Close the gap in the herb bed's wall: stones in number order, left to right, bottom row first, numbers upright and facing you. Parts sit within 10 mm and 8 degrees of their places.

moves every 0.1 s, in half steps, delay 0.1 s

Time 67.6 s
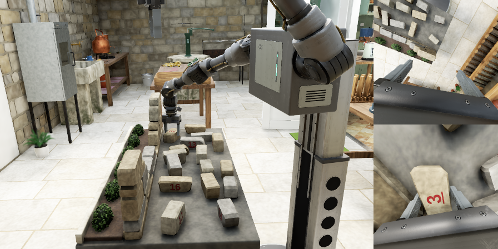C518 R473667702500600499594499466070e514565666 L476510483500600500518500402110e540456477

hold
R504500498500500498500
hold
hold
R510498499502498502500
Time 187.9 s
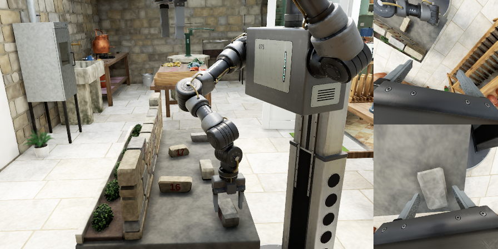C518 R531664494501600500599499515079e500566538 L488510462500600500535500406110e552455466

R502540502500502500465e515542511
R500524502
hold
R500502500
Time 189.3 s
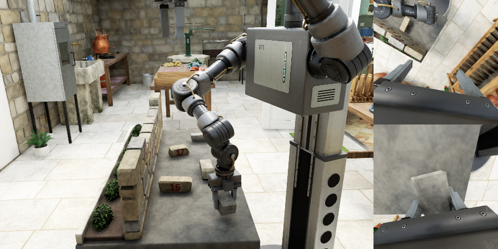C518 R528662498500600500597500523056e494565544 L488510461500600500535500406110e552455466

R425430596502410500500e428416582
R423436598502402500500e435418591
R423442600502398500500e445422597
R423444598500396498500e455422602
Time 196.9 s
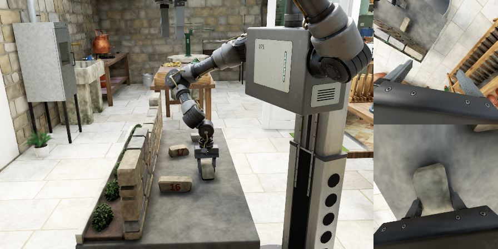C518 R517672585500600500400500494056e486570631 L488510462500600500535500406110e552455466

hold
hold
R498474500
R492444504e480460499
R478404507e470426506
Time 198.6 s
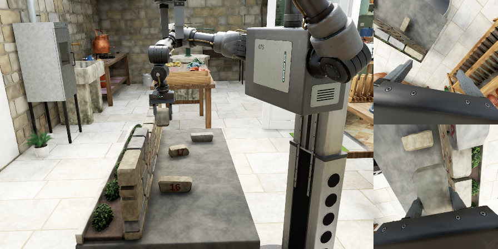C518 R466606594501600502400501499056e485516646 L488510462500600500535500406110e552455466

R406484505e484494469
R434522507e481514471
R460546504e483528477
R484546503e489526485
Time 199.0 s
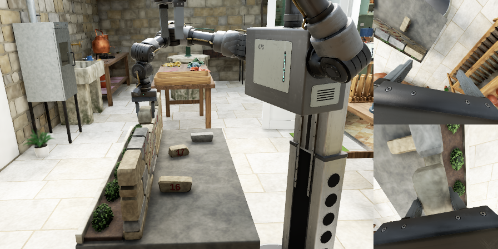C518 R448607595500600502400500500056e482514640 L488510462500600500535500406110e552455466

R498530500e494518494
R504510498e498506498
R504498498e500502500
Re500496498
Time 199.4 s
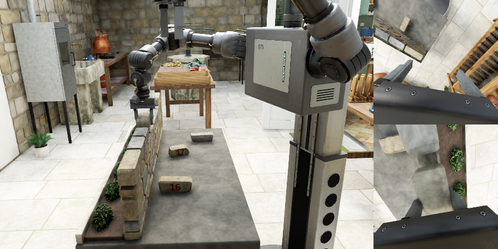C518 R447613596500600502400500500056e480518638 L488510462500600500535500406110e552455466

hold
hold
hold
hold
hold
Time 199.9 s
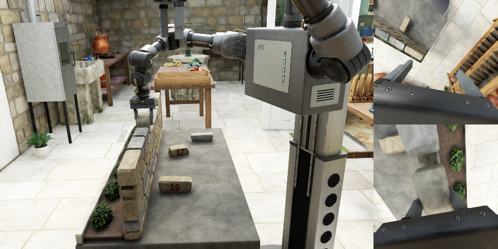C518 R447613596500600502400500500056e480518638 L488510462500600500535500406110e552455467

R504492498
hold
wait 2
R503504490502502500500
R503516482
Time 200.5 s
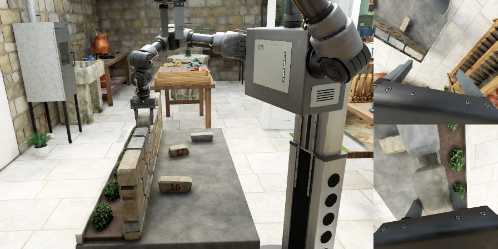C518 R447613595500600502400500500056e480518638 L488510462500600500535500406110e552455467

R501524476
R501520476
R501512482
R502510492500500500520
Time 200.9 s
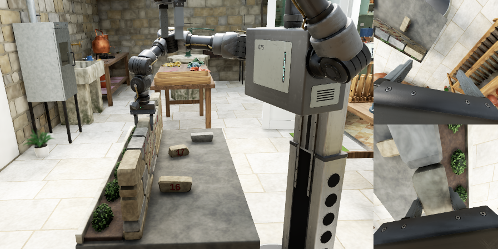C518 R447619591500600503400500500056e478521634 L488510462500600500535500406110e552455467

hold
R504504500
hold
hold
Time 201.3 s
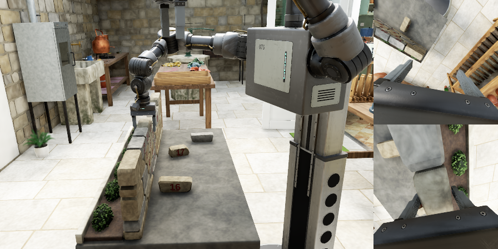C518 R447620590500600503400500500076e478522633 L489510462500600500535500406110e552455466

hold
hold
hold
hold
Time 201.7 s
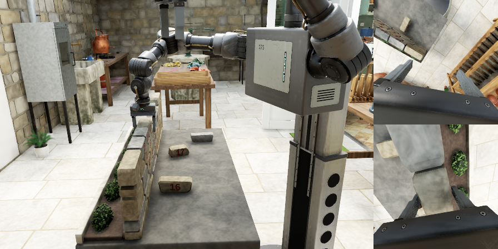C518 R447620590500600503400500500076e477522633 L488510462500600500535500406110e552455466

hold
R498500500
R498500502
hold
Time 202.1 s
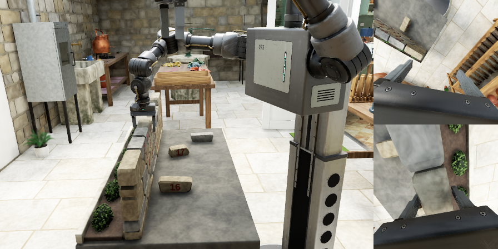C518 R447620590500600503400500500076e477522633 L488510462500600500535500406110e552455466

R500500500
hold
hold
R500482500
R500460500
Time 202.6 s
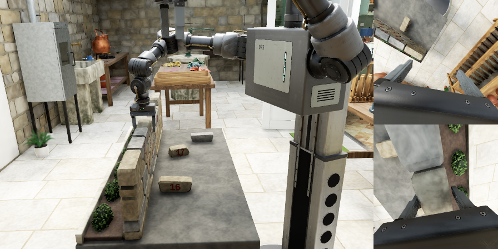C518 R447620591500600503400500500076e477522633 L488510462500600500535500406110e552455467

R500430498498500500500
R502414498496500500503
R502416500496500500500
R502434500
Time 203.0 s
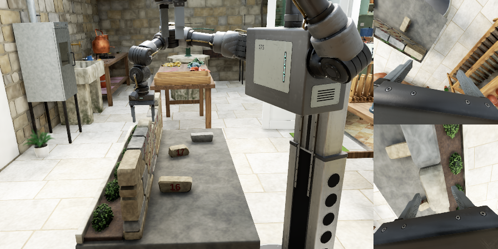C518 R447605590500600501400500500076e479515635 L488510462500600500535500406110e552455467

R500458500498500500500
R498476500
R500490500
hold
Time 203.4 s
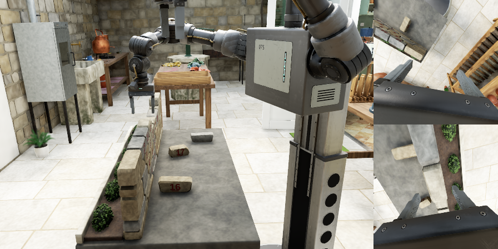C518 R447597590500600499400500500079e481511637 L488510462500600500535500406110e552455467

hold
hold
R500498500 B500500495
B500500481
R500500502 L500500502 B500500462
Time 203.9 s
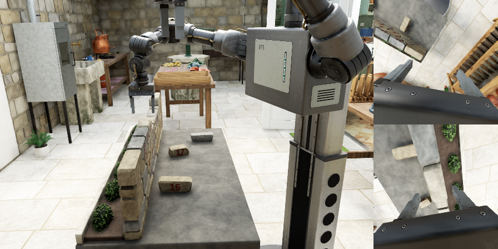C518 R447597590500600500400500501079e482510638 L488510462500600500534500406110e551455467

R502502506 B500500449
R501502510 L499498510 B500500448
B500500458
R500498498 B500500476
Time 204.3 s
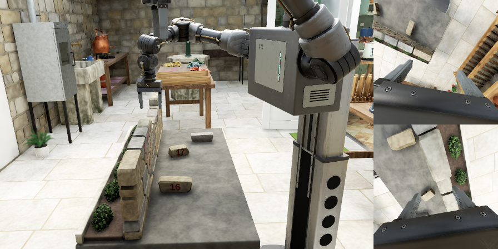C518 R454597608500600500401500512079e496510653 L480510475500600500523500403110e542455474

hold
R499496486e496490492 L501502486
Re496490492
R500500500
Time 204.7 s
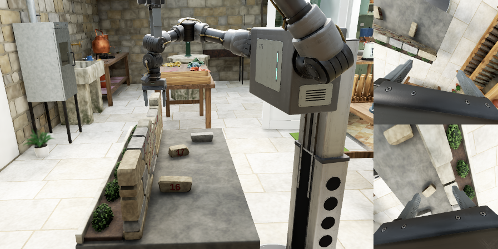C518 R458597617500600499402500518079e500510657 L476510483500600500517500402110e539455477

L502498506
hold
hold
hold
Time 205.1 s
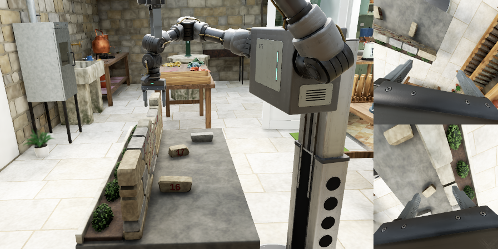C518 R458598618500600500402500518079e500509657 L476510484500600500518500402110e539455477

hold
hold
R515512489500506500500
R531526474500516500500
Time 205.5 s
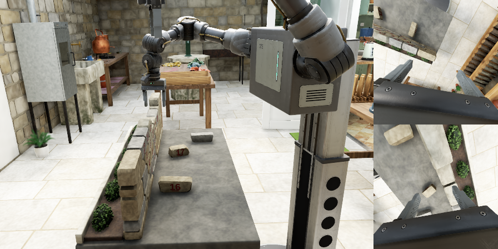C518 R458597617500600500402500518079e500509657 L476510483500600500518500402110e539455477

R553544451500530500500
R568558433500544500500
R576568420500554500500
R574570416500562500500
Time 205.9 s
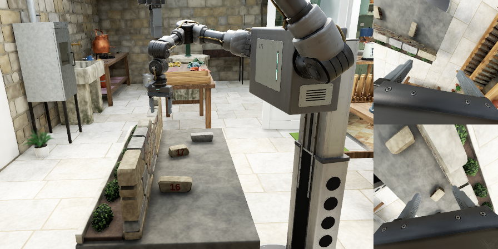C518 R467606608499600500407499537079e498514656 L476510483500600500518500402110e539455477

R569574413500568500500e459550442
R559578409498572500500e456554428
R543578404498572498500e456560412
R529578397498572498500e459566400
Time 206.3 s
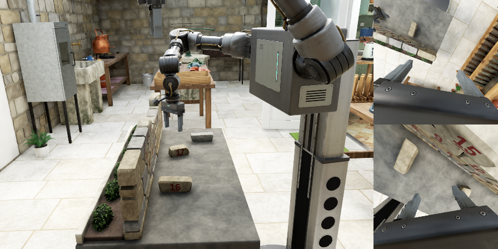C518 R480619593499600500429499570079e490525644 L476510483500600500518500402110e539455477

R509580394500568500500
R493580394500566500500
R483582397500560500500
R479582405500552500500
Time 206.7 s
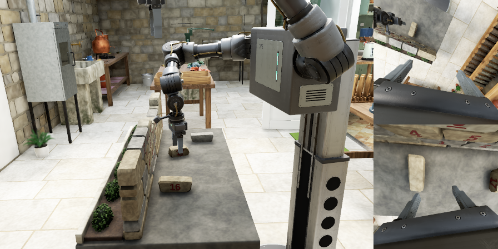C518 R484637569500600500476500597079e483539622 L476510483500600500518500402110e539455477

R482578425500536502500
R487566449500520502500
R493548474498508502500
R494528492
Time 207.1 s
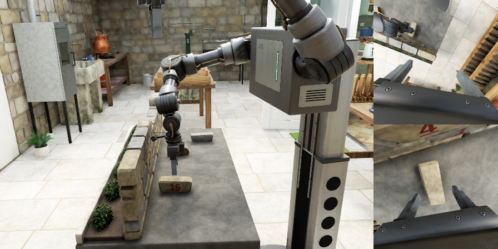C518 R481653553501600501503499600079e483553605 L476510483500600500518500402110e539455477

R496512502
R500504502
hold
hold
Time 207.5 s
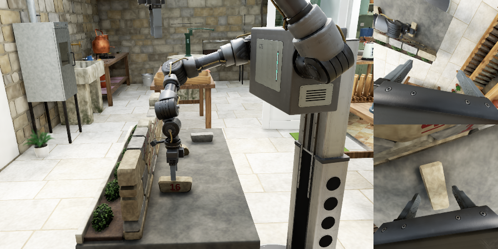C518 R480657552500600500504500600079e484556604 L476510483500600500518500402110e539455477

hold
R502518502502502500500
R504536502502504500500
R506546502
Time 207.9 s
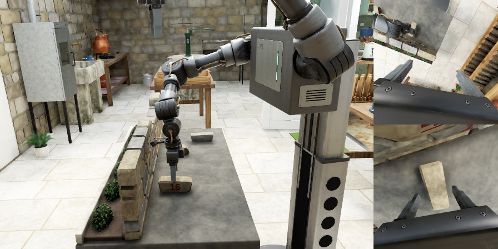C518 R481657552500600500504500600079e484556603 L476510483500600500518500402110e539455477

R502546500
R500546500
R500542500500500500465
R500530500
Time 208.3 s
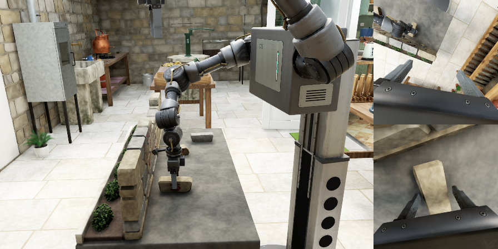C518 R481668552500600501506499600079e486563601 L476510483500600500518500402110e539455477

R500514500
R500504500
Re498494498
hold
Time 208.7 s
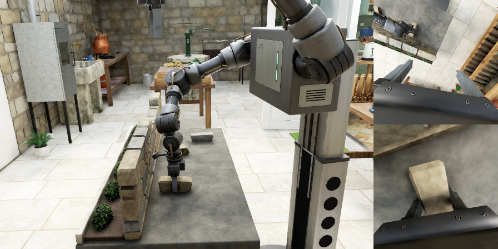C518 R481672552500600501506499600056e487566600 L476510483500600500518500402110e539455477

hold
hold
hold
hold
R500476500
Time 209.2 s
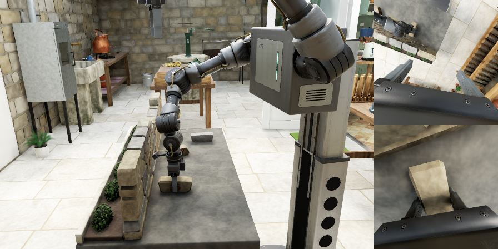C518 R481672552500600500506500600056e487565600 L476510483500600500518500402110e539455477

R504446500
R512404497
R528374495
R552374497500486500500
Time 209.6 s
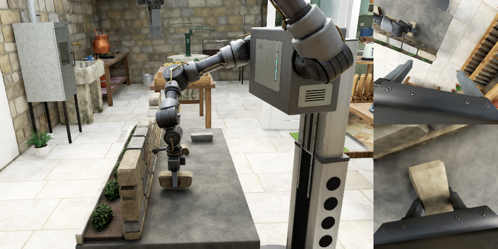C518 R482663553500600501506499600056e485559603 L476510483500600500518500402110e539455477

R570390500500472500500e484430507
R565412515500464500500e489442511
R542420534500460500500e493440528
R509418561500452498500e497432556
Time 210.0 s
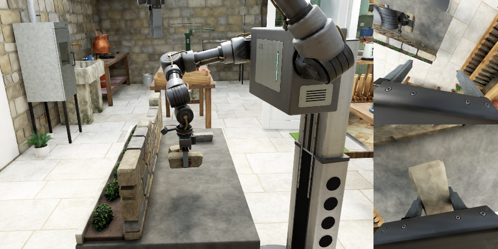C518 R494642553500600500491499600056e482546606 L476510483500600500518500402110e539455477

R478414581500444498500e504424584
R453416594500436500500e511420605
R441418599500430500500e523422607 Le500502498
R433420601502428500500e531424602
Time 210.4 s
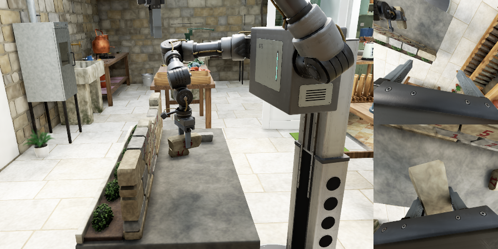C518 R491626568500600501454499589056e482532622 L476510483500600500518500402110e539455476

R429422598502428500500e537434594 Le500500502
R429422596500428500500e542426578
R429424596500430500500e545424568
R429422598500434500500e543434556
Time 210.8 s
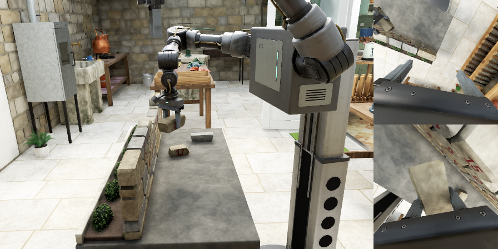C518 R479613586500600502419499559056e489518642 L476510483500600500518500402110e539455476

R431424599502438500500e539452550
R431430597502446500500e534462540
R431440595502456500500e527470527
R435464587500474500500e515484515
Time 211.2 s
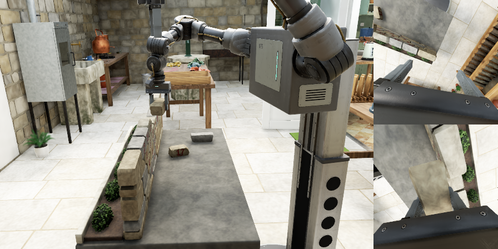C518 R462597609500600502401500512056e498507653 L476510483500600500518500402110e539455476

R442490579e506500508
R457524564e496518502
R468552546502500502500e488540499
R483572527e486552499
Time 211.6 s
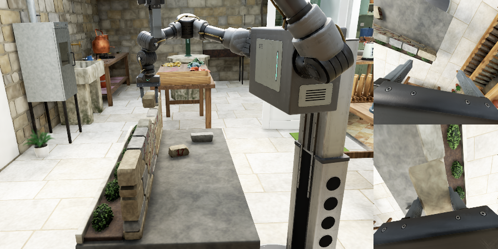C518 R451594624500600501400500501056e500507655 L476510483500600500518500402110e539455476

R491572514e486546495
R498554504e490532495
R500530498e492518494
R502508494
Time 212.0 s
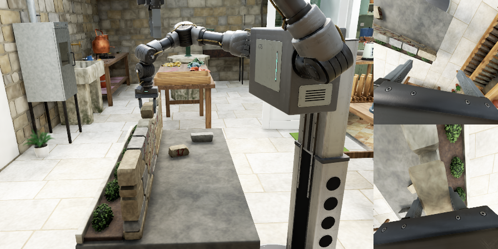C518 R447609630500600502400500501056e497516655 L476510484500600500518500402110e539455477

hold
hold
hold
hold
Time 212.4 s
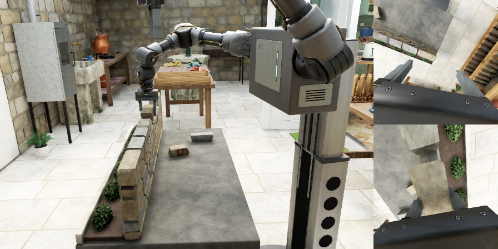C518 R447613630500600502400500501056e497517655 L476510483500600500518500402110e539455477

hold
hold
R504490496
hold
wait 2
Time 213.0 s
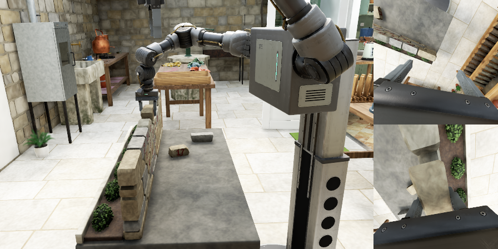C518 R447613630500600502400500501056e497517655 L476510483500600500518500402110e539455477

R501504490
R497516482
R497522476502498500500
R499518476
R501512482
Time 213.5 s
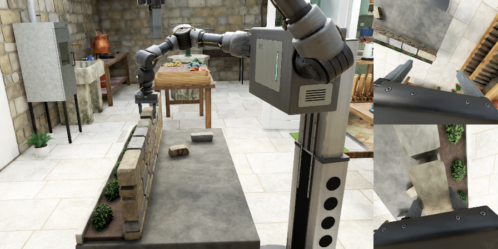C518 R447616627500600502400500500056e495519652 L476510484500600500518500402110e539455477

R503508490500500500520
R502502498
R504504500
hold
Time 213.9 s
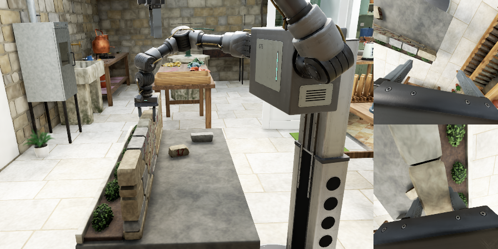C518 R447619625500600502400500500060e494521650 L476510483500600500518500402110e539455477

hold
hold
hold
hold
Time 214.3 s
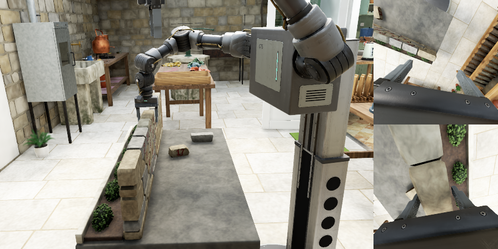C518 R447619625500600503400500500076e494521650 L476510483500600500518500402110e539455477

hold
hold
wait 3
R500500502
hold
